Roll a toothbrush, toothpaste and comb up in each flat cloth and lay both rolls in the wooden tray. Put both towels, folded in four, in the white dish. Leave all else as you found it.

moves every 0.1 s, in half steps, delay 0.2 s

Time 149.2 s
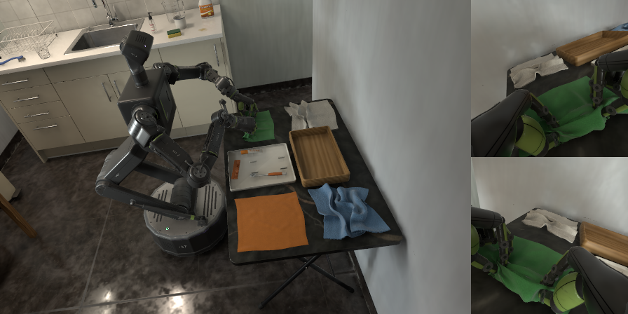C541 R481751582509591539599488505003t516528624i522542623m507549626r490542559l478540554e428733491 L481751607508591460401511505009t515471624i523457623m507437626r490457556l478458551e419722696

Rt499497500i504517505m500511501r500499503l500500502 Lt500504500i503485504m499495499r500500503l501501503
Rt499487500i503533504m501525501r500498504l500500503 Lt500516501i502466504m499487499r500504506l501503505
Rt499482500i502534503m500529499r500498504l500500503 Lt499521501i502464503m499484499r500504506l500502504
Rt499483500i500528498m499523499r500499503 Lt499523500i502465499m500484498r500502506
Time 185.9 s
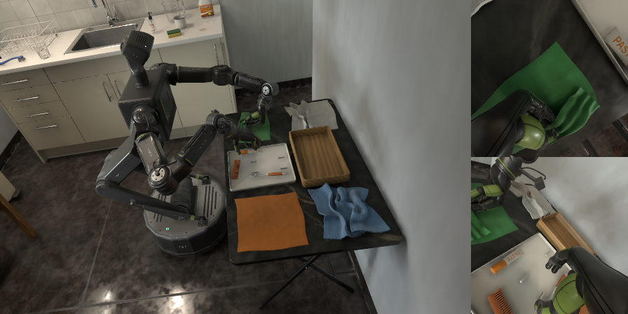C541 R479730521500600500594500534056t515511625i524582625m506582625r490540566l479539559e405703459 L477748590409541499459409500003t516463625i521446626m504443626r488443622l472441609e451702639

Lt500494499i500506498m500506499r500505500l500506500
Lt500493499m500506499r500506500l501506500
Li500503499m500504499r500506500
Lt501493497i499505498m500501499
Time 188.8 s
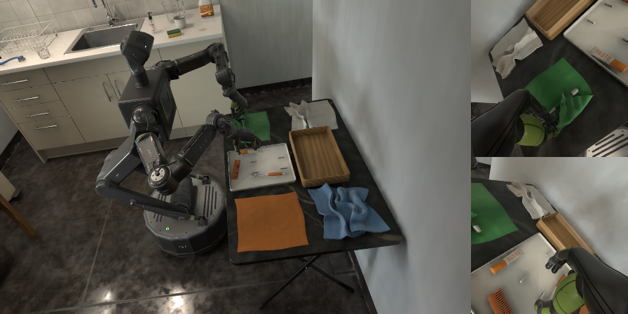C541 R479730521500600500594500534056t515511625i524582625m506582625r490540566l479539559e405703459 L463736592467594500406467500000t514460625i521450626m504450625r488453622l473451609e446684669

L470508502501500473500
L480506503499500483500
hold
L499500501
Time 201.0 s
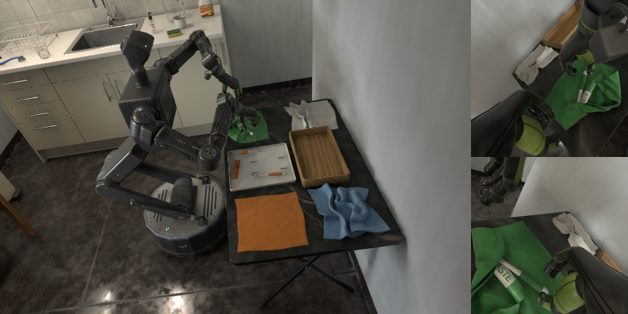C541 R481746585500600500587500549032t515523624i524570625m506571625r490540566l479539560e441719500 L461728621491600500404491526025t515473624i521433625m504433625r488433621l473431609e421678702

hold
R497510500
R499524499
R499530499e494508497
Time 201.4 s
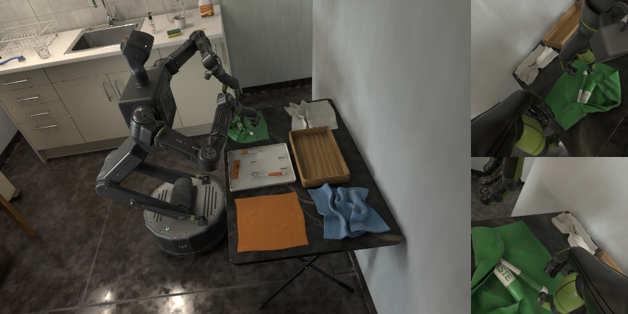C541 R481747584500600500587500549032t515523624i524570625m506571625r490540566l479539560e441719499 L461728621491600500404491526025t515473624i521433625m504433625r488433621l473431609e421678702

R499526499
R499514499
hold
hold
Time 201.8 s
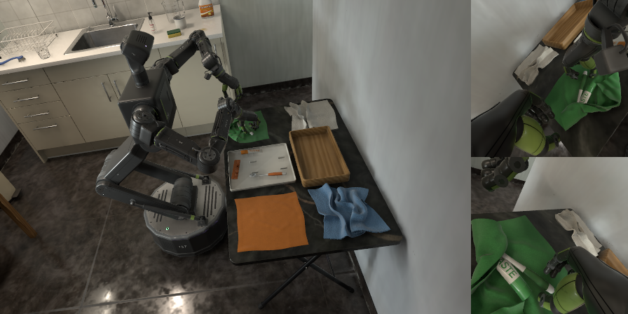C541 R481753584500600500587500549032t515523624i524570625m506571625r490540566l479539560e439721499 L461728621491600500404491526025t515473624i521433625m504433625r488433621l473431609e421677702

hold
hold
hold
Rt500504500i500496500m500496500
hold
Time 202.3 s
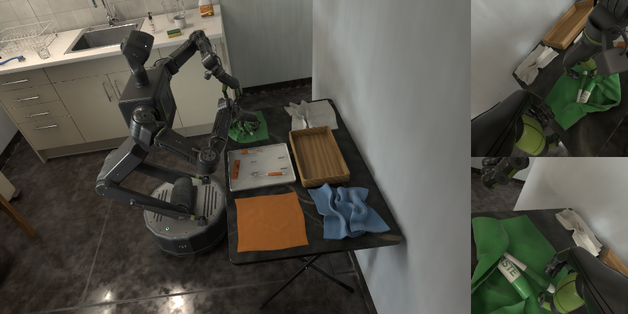C541 R481753584500600500587500549032t515523624i524570625m506571625r490540566l479539560e439721499 L461728621491600500404491526025t515473624i521433625m504433625r488433621l473431609e421677702

Rt500504500i500496500m500495500
Rt500504500i500496500m500495500
Rt500504500i500496500
Ri500496500m500495500
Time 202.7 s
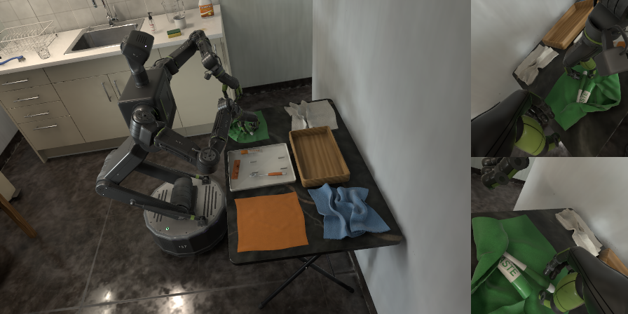C541 R481753584500600500587500549023t515528624i524565625m506565625r490540566l479539560e439721499 L461728621491600500404491526025t515473624i521433625m504433625r488433621l473431609e421677702

Rt500504500i500496500m500495500
Rt500504500i500496500m500495500
Rt500504500i500496500m500495500
Rt500504500i500495500m500495500
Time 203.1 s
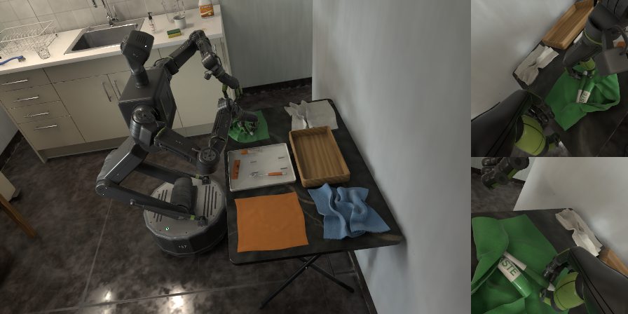C541 R481753584500600500587500549013t515532624i524560625m506559625r490540566l479539560e439721499 L461728621491600500404491526025t515473624i521433625m504433625r488433621l473431609e421677702

Rt500501500i500499500m500499500
Rt501506499i499497499m500497499r500500499l500500499
Rt501510497i499496498m500496498r500500497l500500498
Rl501500497
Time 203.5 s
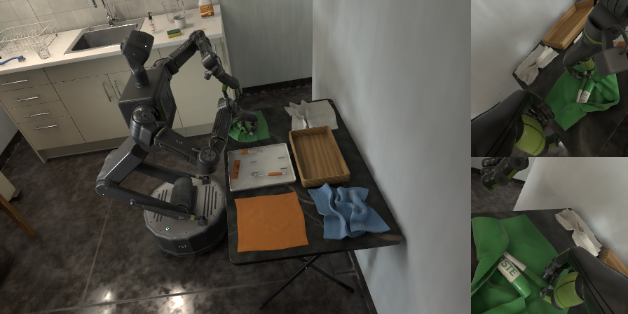C541 R481752584500600500587500549010t515533625i524558626m506557626r490540566l479539560e439721499 L461728621491600500404491526025t515473624i521433625m504433625r488433621l473431609e421677702

Rr500500497
Rr500500497l501500498
Rt501508498l500500498
Rr500501498
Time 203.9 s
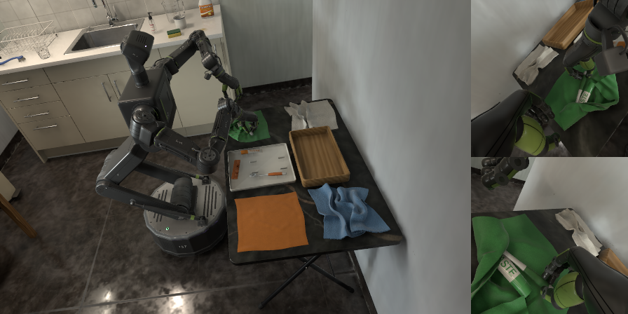C541 R481752584500600500587500549008t515534624i524558625m507556625r490540563l479539557e439721499 L461728621491600500404491526025t515473624i521433625m504433625r488433621l473431609e421677702

hold
Rr500501499l500501499
hold
hold
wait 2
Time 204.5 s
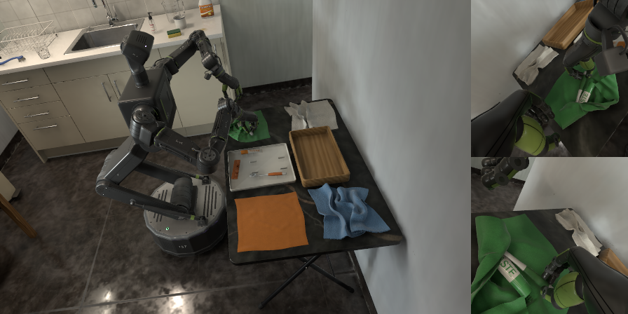C541 R481753584500600500587500549008t515534624i524558625m507556625r490541560l478540555e439721499 L461728621491600500404491526025t515473624i521433625m504433625r488433621l473431609e421677702

R501496493
R505494489
R508492486
R508492483r500501499
R509490479i500498500
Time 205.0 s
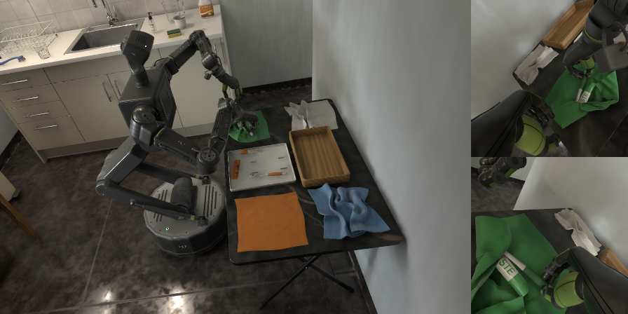C541 R481752583500600500587500549002t515538623i523557625m506555625r490541560l478540555e439720497 L461728621491600500404491526025t515473624i521433625m504433625r488433621l473431609e421677702

R511490477
R512490476t500502499i500498500m500499499l501500499
R513490474t499498502i500499501m500498501r500498506l501499505
R515490470t499498502i500498501
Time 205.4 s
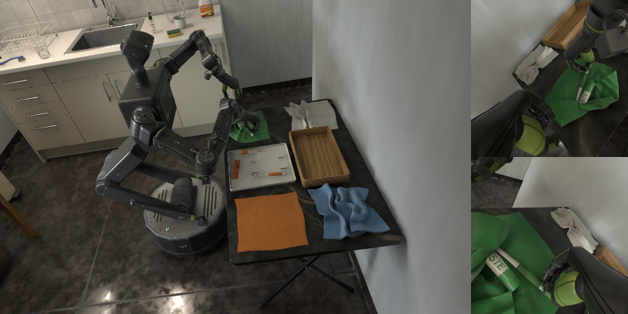C541 R484750578500600500587500549000t516542622i523554624m506553624r490542560l478540554e438719494 L461728621491600500404491526025t515473624i521433625m504433625r488433621l473431609e421677702

R515490470t499499502i500497501m500498502l500499505
R508492483t500503500r500500502
R501496493t500504499i500498499m500498499
Rt501509497i499495498m500495497r500501498l500500498
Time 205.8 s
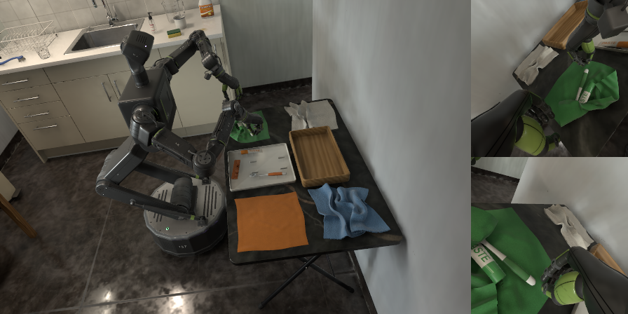C541 R487749573500600500587500549000t515540624i523552626m506551626r490540565l479539559e437718491 L461728621491600500404491526025t515473624i521433625m504433625r488433621l473431609e421677702

Rt501511496i499494498m499494497r500500497l501500497
Rt500504499i500498500m500498499r500500498l501500498
Rt500501500i500503501m499497498r500500499
Rt499486503i502517503m499491489
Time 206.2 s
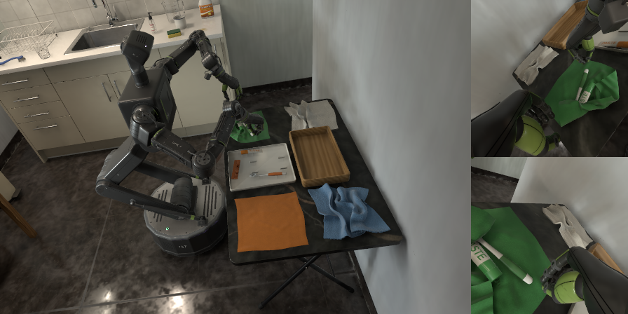C541 R487749572500600500587500549000t515542624i524551625m506550625r490540564l479539558e436718491 L461728621491600500404491526025t515473624i521433625m504433625r488433621l473431609e421677702

Rt499466503i497537503m498487472r500500501
Rt498460501i494546499m500492458r500500502l500500501
Rt501463498i492537496m501502462l500500502
Rt501473496i494521495r500500502
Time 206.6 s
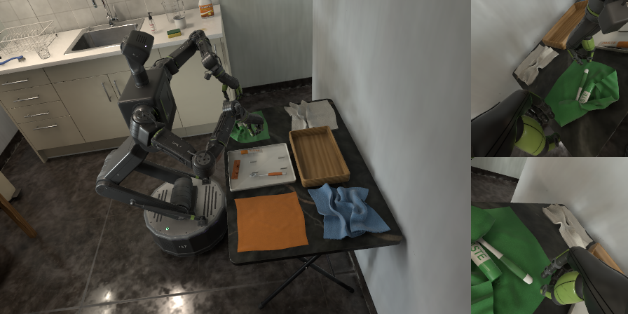C541 R487749572500600500587500549021t514522628i524576629m505538605r490540564l479539557e436718491 L461728621491600500404491526025t515473624i521433625m504433625r488433621l473431609e421677702

Ri496509497
hold
Rt500502501i499498501m500501499
R495496506500502500500t500511501i499489501
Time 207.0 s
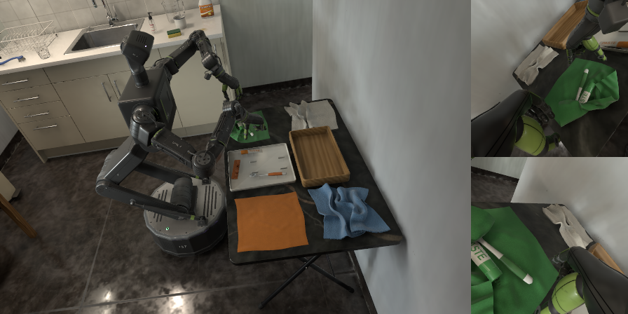C541 R487749572500600500587500549070t515489623i516605624m506543575r490540566l479539559e436718491 L461728621491600500404491526025t515473624i521433625m504433625r488433621l473431609e421677702

R489496517500504500500i500489501
R487496523500504500500t500512500i500487496
R485496524500504500500i500487489
R485496522500504500500t500504499i501486483
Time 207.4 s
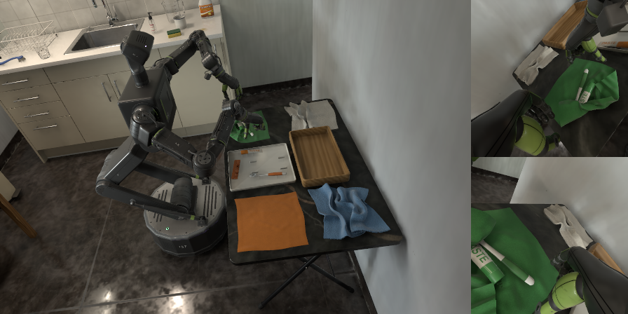C541 R486748575500600500588500547057t515497624i515594625m506544574r490540566l479539559e438718493 L461728621491600500404491526025t515473624i521433625m504433625r488433621l473431609e421677702

R486496520500506500500t500501497i501489486
R488496519500506500500t500505494i501490493
R489498517500504500500t501511485i501491498
R491498516500504500500t501511484i501495500
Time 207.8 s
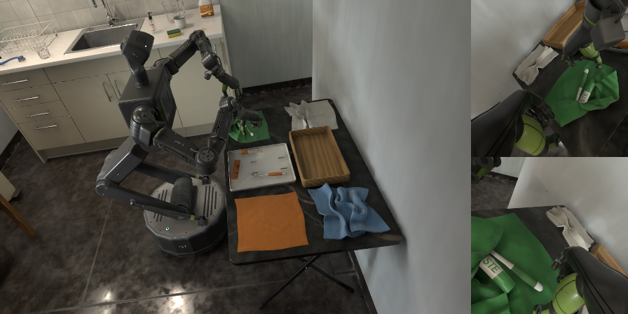C541 R483748580500600500590500544041t515504624i516577608m506544574r490540566l479539559e440719497 L461728621491600500404491526025t515473624i521433625m504433625r488433621l473431609e421677702

R490498513500504500500t500509487i500497500
R492498509500506500500t500509494i500499500
R495498506t499501501i500498500
R497498503500504500500t500501500i501496499m500500498r500500498l500500499
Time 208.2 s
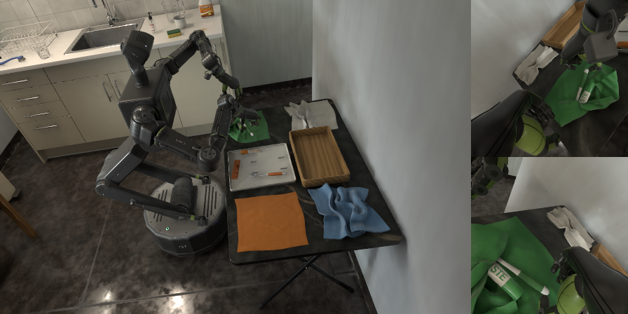C541 R482748583500600500591500541024t516518607i517570608m506544574r490540566l479539559e441719500 L461728621491600500404491526025t515473624i521433625m504433625r488433621l473431609e421677702

R499498499t501503499i500499500m500499500r499500500l500500501
Ri500501500m500500501
R499500499t501503499i499500500m500500501r500500501l500500501
R499502499t501502500i500501500
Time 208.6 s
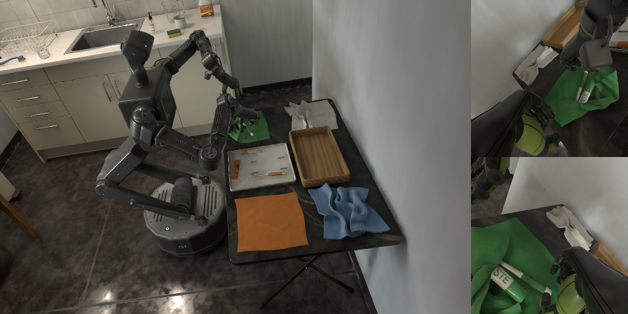C541 R481748584500600500592500538019t516522607i517568607m506543573r490540565l479539559e441719501 L461728621491600500404491526025t515473624i521433625m504433625r488433621l473431609e421677702

R499502499t500501500
R499502499
R499502499
R499504499
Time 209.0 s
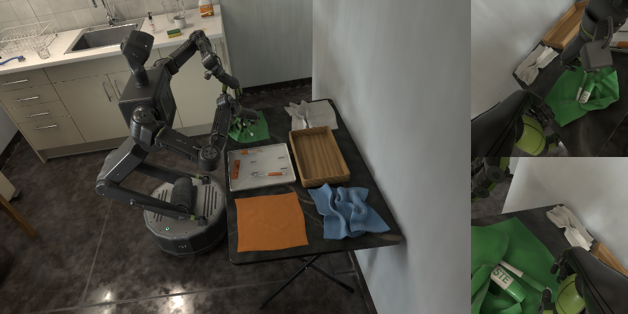C541 R481749584500600500592500538017t517524606i517569607m506544574r490540566l479539560e441720501 L461728621491600500404491526025t515473624i521433625m504433625r488433621l473431609e421677702

R499504499
R499504499
R499504499
R499506499
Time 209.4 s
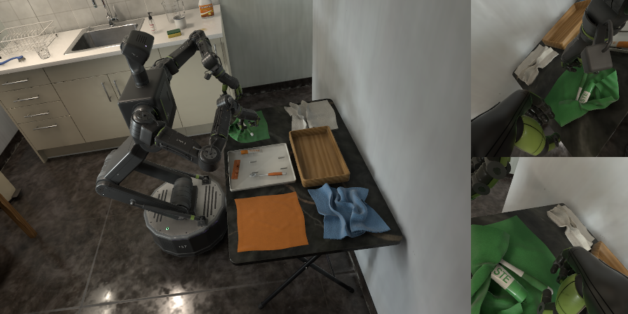C541 R481750584500600500592500538017t517524606i517569607m506544574r490540566l479539560e441720501 L461728621491600500404491526025t515473624i521433625m504433625r488433621l473431609e421677702

R499506499
R499506499
R499506499
R499504499
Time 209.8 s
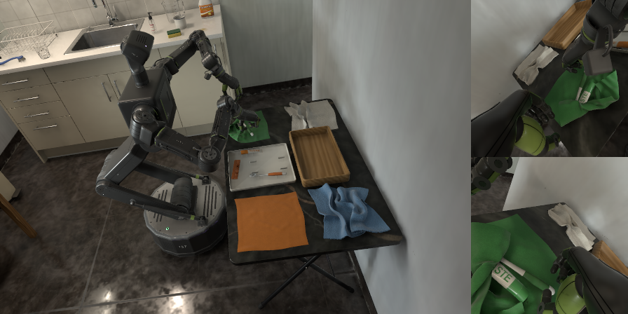C541 R481751584500600500592500538017t517524606i517569607m506544574r490540566l479539560e440721501 L461728621491600500404491526025t515473624i521433625m504433625r488433621l473431609e421677702

hold
hold
R499504499
R499510499
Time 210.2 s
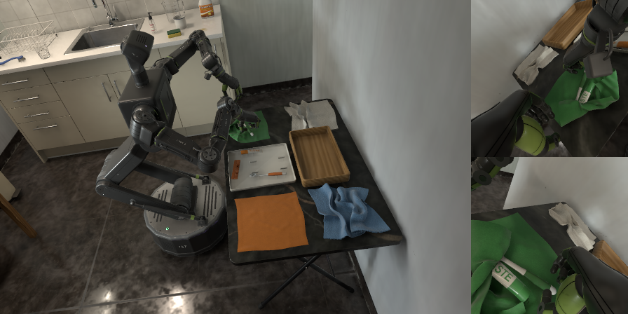C541 R481752584500600500592500538017t517524606i517569607m506544574r490540566l479539560e440722501 L461728621491600500404491526025t515473624i521433625m504433625r488433621l473431609e421677702

R499512499
R499512499
R499512499
R499512499
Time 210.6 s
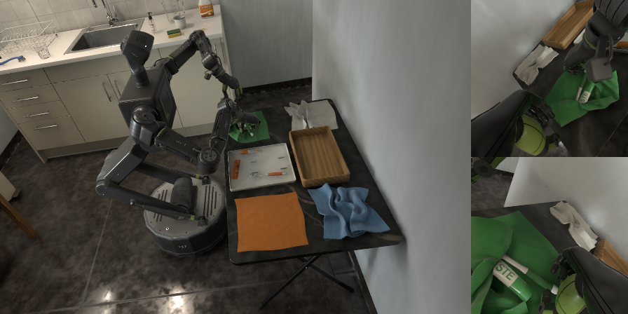C541 R481755584500600500592500538017t517524606i517569607m506544574r490540566l479539560e439723500 L461728621491600500404491526025t515473624i521433625m504433625r488433621l473431609e421677702

hold
hold
hold
Rt500505500i500495500
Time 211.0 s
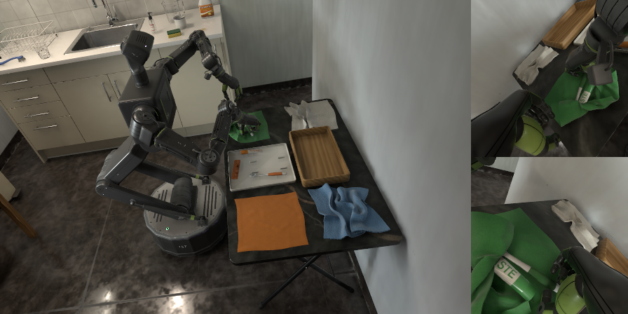C541 R481757584500600500592500538017t517524606i517569607m506544574r490540566l479539560e439724500 L461728621491600500404491526025t515473624i521433625m504433625r488433621l473431609e421677702

hold
hold
Ri501495500
Ri501495500
Rt500497500
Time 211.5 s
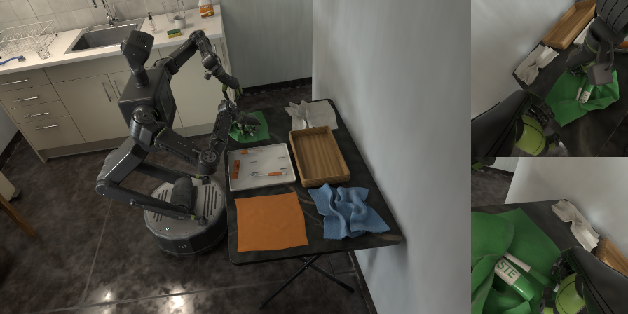C541 R481757584500600500592500538010t517529606i518564608m506543574r490540566l479539560e439724500 L461728621491600500404491526025t515473624i521433625m504433625r488433621l473431609e421677702

Ri500495500
Ri500495500
Ri500495500
Ri501495500
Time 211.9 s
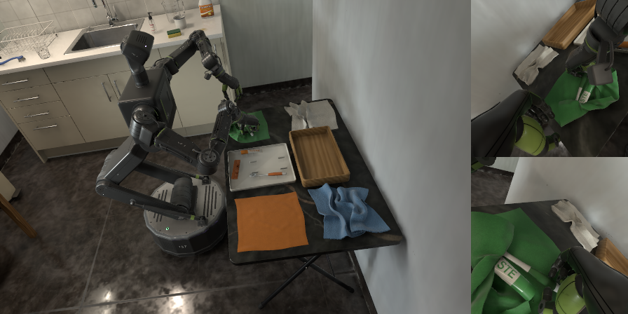C541 R481757584500600500592500538009t517527606i518558608m506543574r490540566l479539560e439724500 L461728621491600500404491526025t515473624i521433625m504433625r488433621l473431609e421677702

Ri501495500
Ri501495499
Ri500495499
Rt500503500i500498499l500500499
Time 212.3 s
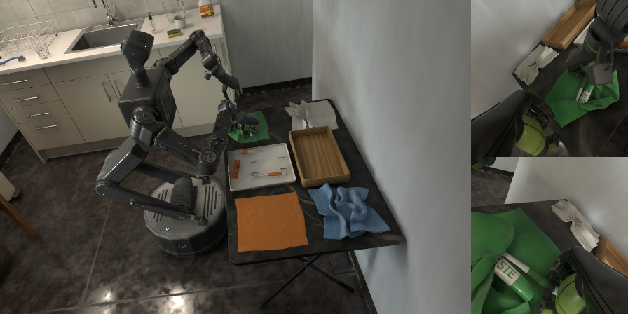C541 R481757584500600500592500538007t517526606i519553608m506543574r490540566l479539560e439724500 L461728621491600500404491526025t515473624i521433625m504433625r488433621l473431609e421677702

Rt501506499i501496498m500500498r500500498l500500498
Rt501507498i501495497m500500497r500500497l501500497
Rt501506497i501494496m500500497
Rt500506497i501492496m500500497r500500497l501501497
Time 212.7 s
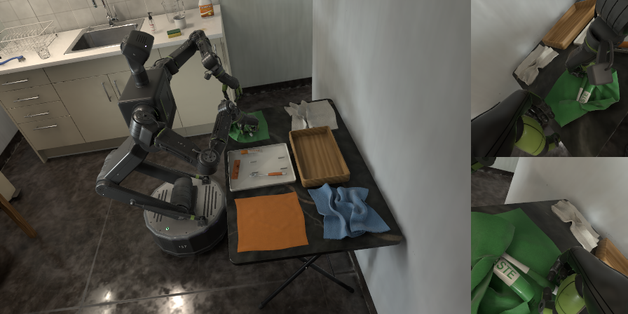C541 R481757584500600500592500538004t518529607i519553609m506544572r490540564l479539558e439724500 L461728621491600500404491526025t515473624i521433625m504433625r488433621l473431609e421677702

Rm500500497r500500497
Rm500500497l500500498
Rt500506496i502490495m500500497r500500497l500500498
hold
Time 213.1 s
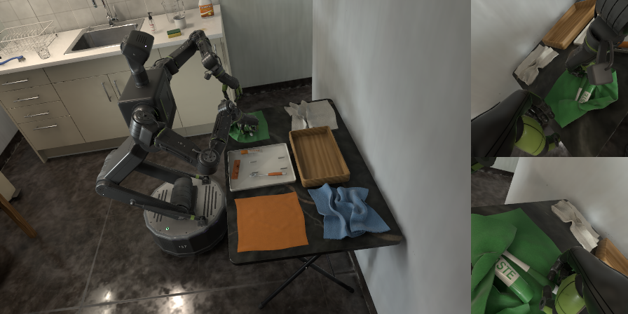C541 R481757584500600500592500538003t518531608i519554610m506544569r490540561l479540555e439724500 L461728621491600500404491526025t515473624i521433625m504433625r488433621l473431609e421677702

Ri502490494m500500497r500501497l500501498
hold
Rm500500497l500501498
Rm500501498r499501498
